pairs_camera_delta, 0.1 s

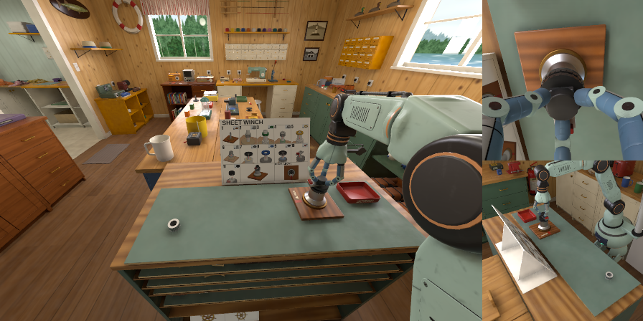R 294 64 580, 1 82 57, -51 50 -70, 30, tips 0 -23 147, 20 11 146, -20 11 146. Base. Head -2 34. Camera 523, 0 -82 -57

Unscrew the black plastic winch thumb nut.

position x=+0 y=+1 z=+1 rotation rx=+0.0 ry=-7.8 rz=-5.4 grip=-14 thumb thumb_x=+0 thumb_y=+1 thumb_z=+0 index index_x=-1 index_y=+0 index_z=+0 middle middle_x=+0 middle_y=+0 middle_z=+1 | base forward=+0 left=+0 turn_left=+0.0
